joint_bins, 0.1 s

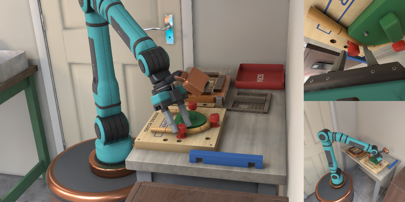R joints 35 -7 118 10 39 -20, 575 -334 38, 47 -20 -86, 38 93 -1, 48. Camera 1065 -1375 608, -46 80 -38, 88 47 -7

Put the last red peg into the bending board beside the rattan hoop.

128 128 128 128 128 128 112
